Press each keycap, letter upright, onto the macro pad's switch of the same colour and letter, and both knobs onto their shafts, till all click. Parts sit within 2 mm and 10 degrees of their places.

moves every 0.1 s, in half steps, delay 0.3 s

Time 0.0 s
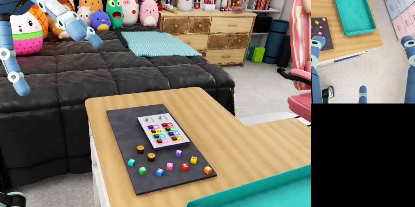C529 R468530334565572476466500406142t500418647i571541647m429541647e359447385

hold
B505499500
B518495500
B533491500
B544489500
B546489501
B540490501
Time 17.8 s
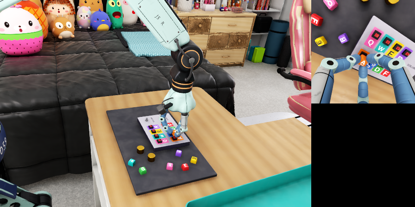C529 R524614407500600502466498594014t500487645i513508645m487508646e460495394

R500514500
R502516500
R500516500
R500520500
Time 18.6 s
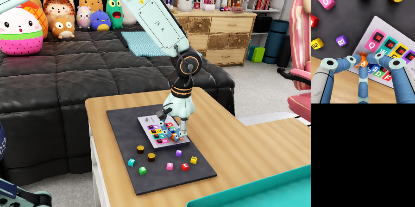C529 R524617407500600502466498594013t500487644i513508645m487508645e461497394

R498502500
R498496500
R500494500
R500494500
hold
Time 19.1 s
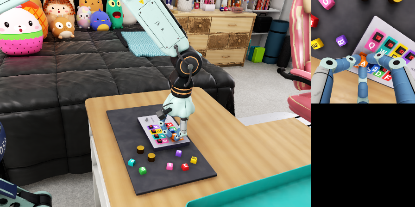C529 R524617407500600502466498594013t500487645i513507645m486507645e461496394

hold
Rt500508496i490495495m511494494
R500492500t500503499i496498498m504498498
R500478500t500499500i501501500m499501500
R501466494t500497500i503502500m497502500
R505468469500502500500t500492501i507504501m493504501
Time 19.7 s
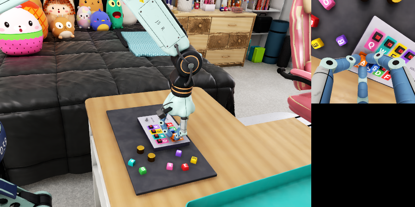C529 R524616407500600502466498594013t500486645i513507645m486507645e461496394

R512480444498504500500t500490501i508505501m492505501
R514508440498504500500t500491501i506504501m494504501
R511536451498504500500i504503501m496503501
R505540471i502502501
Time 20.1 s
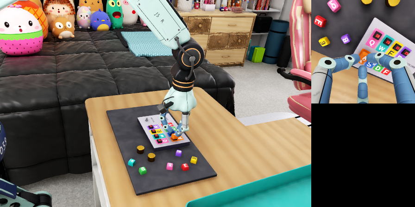C529 R525610402500600502467498594023t500481645i517509645m482509645e459492391

R501530492498502500500
R500516500
R500506500i501501500
Rm500501500
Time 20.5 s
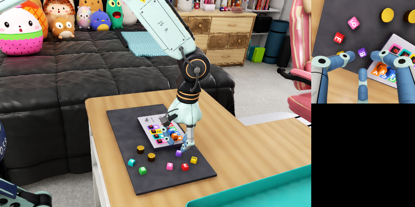C529 R527616393500600501469499595035t500474646i522512646m478512646e462497388

hold
R500502500t500505500i495497500m505498500
R500512500t500511500i490494500m510494500
R500524500t500506500i495497500m505497500
R500524502t500504499i494497498m506497498
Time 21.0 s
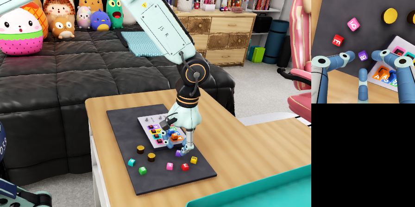C529 R527618393500600500470500595036t500474646i523513646m478513646e463498388

R500518502t500503500i496498500m503498500
R500510500t500503499i495497498m505497498
Rt500507497i491494495m510494495
Rt500510495i487492492m513492492
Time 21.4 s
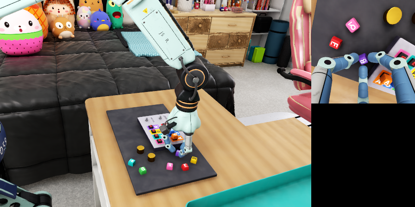C529 R527622394500600500470500595019t500483646i515509646m485509646e464501389

R500500500500498500500t500508496i491494495m510493494
Rt500507497i492495496m509494495
R500500500500500500500
R500492500500504500500i492496496
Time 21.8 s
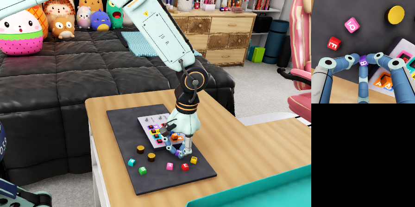C529 R527623394500600500470500595014t500484645i512507645m487508645e464501389

R500482500500510500500
R498468502500528500500
R495456507500548500500
R488452517498572500500m509493495
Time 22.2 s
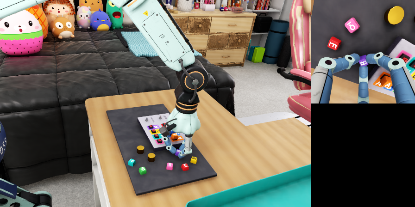C529 R527621394500600500471500596014t500484646i513507645m487508645e464500389

R479460528498590500500t500509496i490494495m510492494
R468472540498598500500t500510495i488493494m512491493
R463482546500598500500t500511495i488493493m513491492
R461492552500600500500
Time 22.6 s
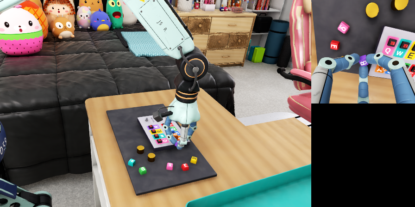C529 R524612397500600500523500597014t500484646i512507645m487508645e459492390

R461498552500600500500m513491492
R463500548500600500500
R463500546500600500500
R464502544498600500500
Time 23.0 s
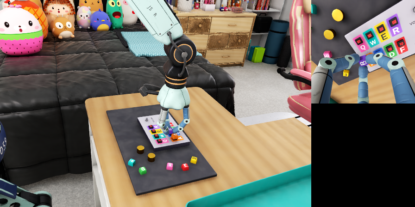C529 R517609407500600500577500563014t500484646i512507645m487508645e455487395

R468506540498598500500
R473510535500592500500
R479514528500582500500
R488516515500560500500
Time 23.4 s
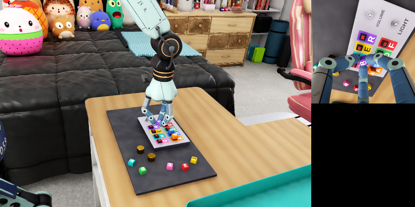C529 R508610418500600499599500485014t500484646i512507645m487508645e451484400

R495514507500538500500
R498508500t500509495i492495495m510491493
R500502500502504500500t500507496i494496497m508492495
hold
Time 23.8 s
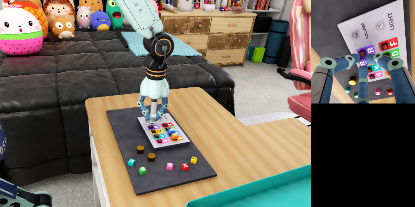C529 R505613422500600500583500444014t500484646i512507645m487508645e451485403

R500500500500500500500
Rm508494496
hold
R500502500500498500500t500509496m509493495
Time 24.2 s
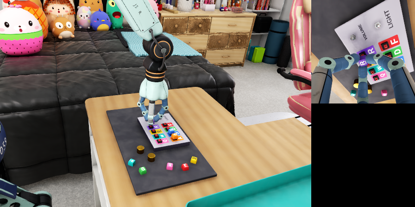C529 R505613422500600500581500441014t500484645i512507645m487507645e451485403

R500504500502490502500
R500508500502482504500
R500510500502486502500
R500510500
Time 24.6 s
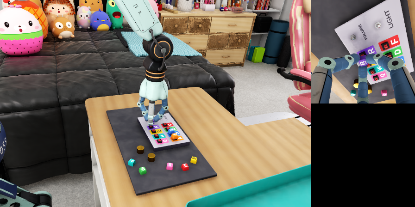C529 R505614422500600500582500442015t500484645i512507645m487507646e452486403

R500512500
R500514500
R500516500
R500518500i493495496m510492494
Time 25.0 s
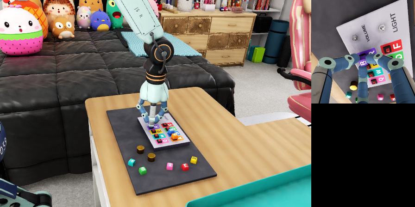C529 R505616422499600501586502449014t500484645i512507645m487507646e453488403

R500522500t500510495i492494495m512491493
R500524500t500511495i491494495m513491492
R500524500i488493494m514493493
R498520500i489494494
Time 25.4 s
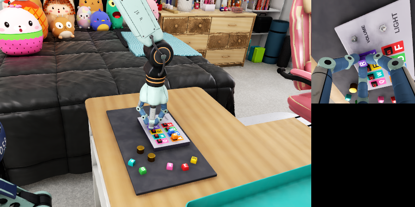C529 R505617422499600502586502449014t500484645i512507644m486507645e454489403

R498512498
R498502498
R498498498
R500494500
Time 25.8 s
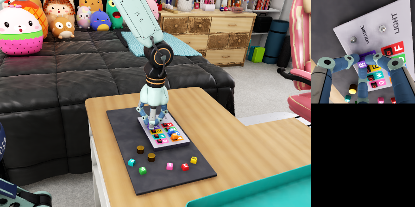C529 R505618422499600502586502448013t500484645i510506643m486507644e454489403

hold
hold
R500496498t500508496i491495495m511493494
R500492498t500503499i497498498m504498498
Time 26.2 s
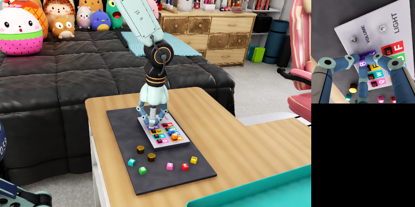C529 R505617422498600501586502448014t500484645i511507644m487508645e453488403

R500482500500498500500t500499500i501500500m499501500
R500470496500494500500t500497500i503502500m497502500
R498468476500484500500t500495500i505503501m494503501
R495472450500472500500t500492501i509505502m492504501
R490482419500460500500i508505502m493503501
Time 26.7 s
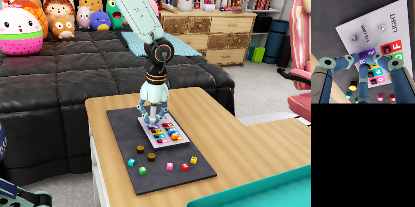C529 R505613421499600501587502450015t500483645i512507644m486509645e452486402

R487492397500450500500i507504501
R488498385500446500500t500498500
R488500383500444500500m499501500
R488504389500444498500
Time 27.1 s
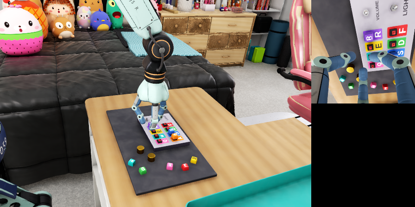C529 R503609405499600501597501477033t500475646i521512646m478512646e450480394

R487510399500446498500
R490524423498448500500
R494538446498454500500
R497536472498466500500
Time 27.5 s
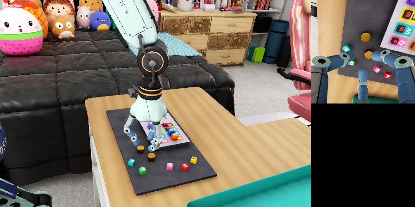C529 R500611379500600501597500522036t500474646i523513646m477513646e449478382

R499526492500480500500
R500512500
R500504500
hold
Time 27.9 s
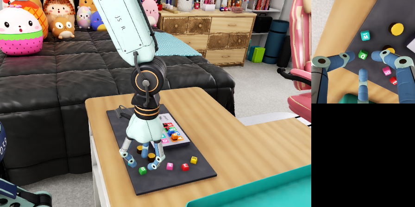C529 R500617373500600500590500543036t500474646i523513646m477513646e453482379

hold
R500514500t500505500i496497500m505497500
R502526498t500511500i491494500m510494500
R502526498500498500500i491494500
R500518500t500503499i496498499m504498498
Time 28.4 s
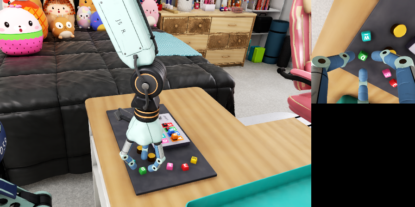C529 R500620373500600500590500543031t500477646i521512646m480512647e454483379

Rt500503500i497499500m503498500
R500502500t500503499i496498498m505497498
Rt500508497i489494495m511494495
Rt500512494i484491491m516491491
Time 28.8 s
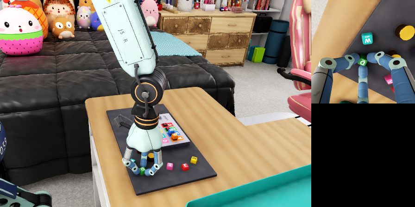C529 R500623373500600500590500544017t500484646i515508646m486508646e456486379

hold
R500498500t500507497i489495495m510495495
R500490500500504500500i489496495
R502476502500508500500
R505456510498522500500
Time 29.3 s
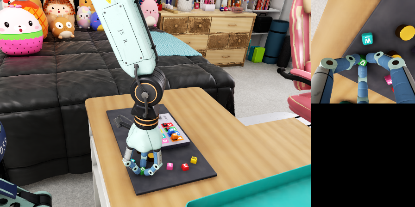C529 R500623373500600500590500544014t500486646i514507646m487506646e456486379

R508444523498538500500
R519450546500556500500
R529466569500570500500i488495494m512495494
R537484585500576500500t500509496i487494493m513494493
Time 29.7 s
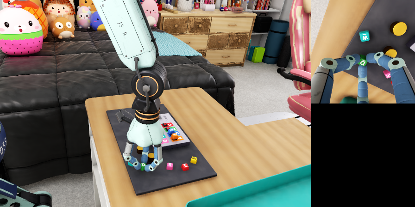C529 R501614376500600500596500528014t500485646i514507646m487507646e452481380

R540496592500578500500t500510495i485493492m515494492
R540500592500578500500i484493491m516493491
R540500592500578500500t500510495
R535502587500578498500
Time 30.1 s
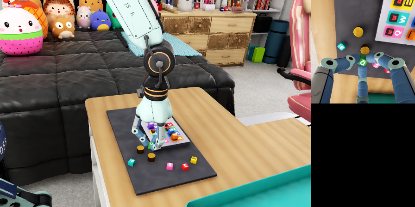C529 R508609393500600500597500474014t500486646i514507646m487507646e452482388

R532504579500578498500
R527508568500572500500
R522512552500564500500
R513516531500546498500
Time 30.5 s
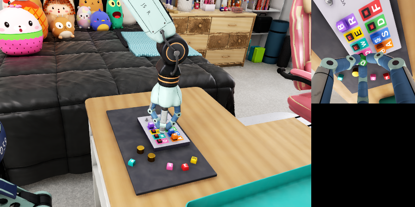C529 R515610410500600500571500430013t500486645i514507646m487507646e455488397

R505516514500528498500
R502510504t500508496i487495493m514494492
R500504500502504500500t500506497i489496494m511496494
hold
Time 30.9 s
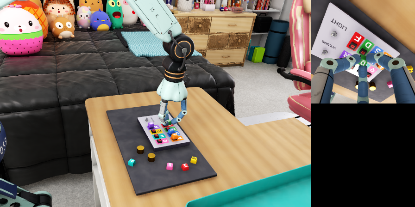C529 R519612420500600500537500407013t500486645i514507646m487507646e457493401

hold
R500502500496508498500i489496495
R500506500494516497500
R500510500496512496500
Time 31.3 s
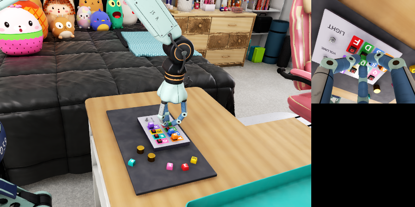C529 R519613420500600500533500406014t500486645i514508646m487507646e457493401

R500512500
R500512500
R500512500
R500514500
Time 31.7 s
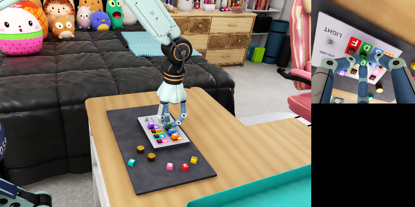C529 R519615420502600497526497403014t500486645i514508646m487507646e457494402

R500518500
R500522500t500506497i487495493m514495493
R500524498t500507497i485494493m516494492
R500522498t500509496i485492492m515491492
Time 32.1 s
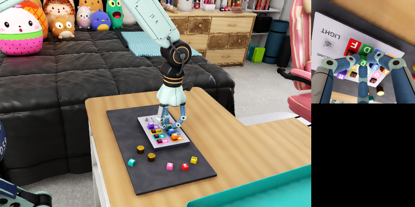C529 R519617420502600497526497404014t500487645i514508646m487508645e458495403

hold
R500512498
R500502498
R500498500
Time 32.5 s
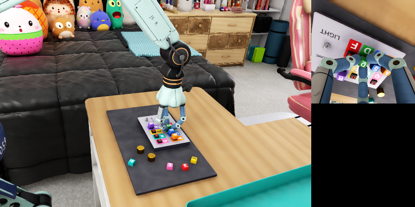C529 R519617420502600497526497404013t500487645i514507645m487507645e458496403

R500494500
hold
Rt500509496i487494493m514493493
Rt500510495i485493492m515492492
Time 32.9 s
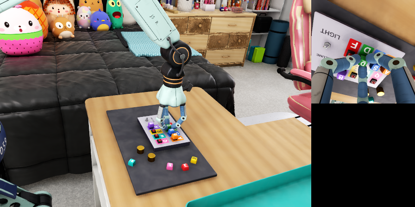C529 R519617420502600497526497404013t500487645i514507645m487507645e458495403

hold
Rt500508496i489495494m512494493
R500496500t500503499i496498498m504498498
R500494500t500499500i501501500m499501500
R500484500500498500500t500497500i503502500m497502500
R502474498500494500500t500495500i504503500m496502500
R508472483500478502500t500490500i507505500m492505500
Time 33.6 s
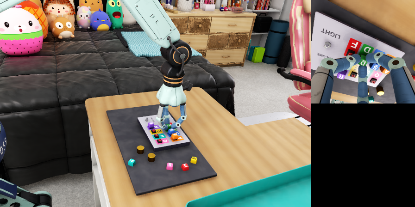C529 R519616420502600497526497404015t500486646i514507646m486507646e458495402

R519474466500458502500t500491501i506505501
R530482445500440502500
R539490428500426504500
R544498419500418504500t500499500
